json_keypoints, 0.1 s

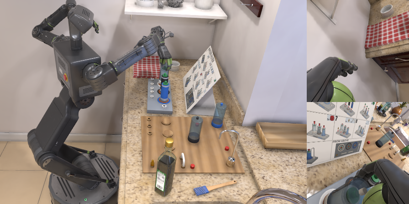R 551 -103 161, 0 -1 -100, -5 -100 1, 52, tips 15 10 124, 23 76 126, 7 77 126, -10 43 56, -22 42 51. L 260 404 250, 0 -1 -100, -100 0 0, 96, tips 15 12 123, 21 -106 124, 4 -106 125, -13 -107 122, -28 -104 102. Base. Camera -466 -1403 1022, 48 67 -57, 83 -55 7
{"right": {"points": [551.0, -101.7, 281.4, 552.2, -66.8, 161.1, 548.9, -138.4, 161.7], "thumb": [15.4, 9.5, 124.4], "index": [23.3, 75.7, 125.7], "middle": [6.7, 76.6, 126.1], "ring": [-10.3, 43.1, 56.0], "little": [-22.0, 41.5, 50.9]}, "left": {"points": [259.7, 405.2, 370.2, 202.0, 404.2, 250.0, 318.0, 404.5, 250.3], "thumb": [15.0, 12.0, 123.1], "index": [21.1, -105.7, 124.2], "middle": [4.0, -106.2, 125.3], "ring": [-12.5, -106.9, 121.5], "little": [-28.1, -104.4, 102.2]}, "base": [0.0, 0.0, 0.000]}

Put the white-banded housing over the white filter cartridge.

{"right": {"points": [551.1, -100.2, 282.5, 552.1, -73.1, 162.3, 549.5, -129.3, 162.7], "thumb": [17.4, 29.3, 122.4], "index": [22.3, 64.5, 123.7], "middle": [6.7, 64.4, 123.1], "ring": [-10.7, 42.6, 55.7], "little": [-21.6, 41.5, 50.8]}, "left": {"points": [259.6, 405.7, 370.0, 201.9, 404.6, 249.9, 317.9, 404.9, 250.1]}, "base": [0.2, -0.1, 0.000]}
